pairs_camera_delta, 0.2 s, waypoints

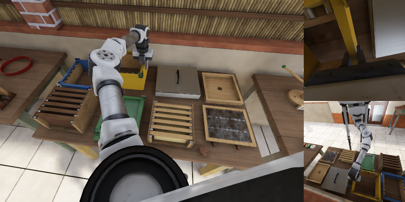R -50 -216 860, 1 58 81, 99 9 -8, 16. Base. Head -15 55. Camera 708, 0 -58 -81

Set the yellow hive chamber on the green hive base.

position x=-1 y=-27 z=-41 rotation rx=+0.3 ry=-1.7 rz=+1.3 grip=-16 | base forward=+0 left=+0 turn_left=+0.0
